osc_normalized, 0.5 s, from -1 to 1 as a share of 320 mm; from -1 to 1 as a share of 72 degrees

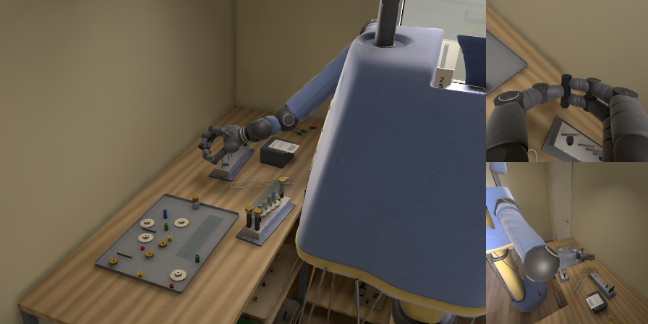R 721 -511 176, 88 2 -48, 31 -78 54, 7, tips 0 -17 159, 15 13 160, -15 13 160. Base. Camera -69 1045 1127, 32 -80 -50, -93 -38 1

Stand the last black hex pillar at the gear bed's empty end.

[-0.062, -0.224, -0.004, 0.431, -0.299, -0.114, 1.00, 0.000, 0.000, 0.000, 0.000, 0.000, 0.000, 0.000, 0.000, 0.000, 0.000, 0.000, 0.000]
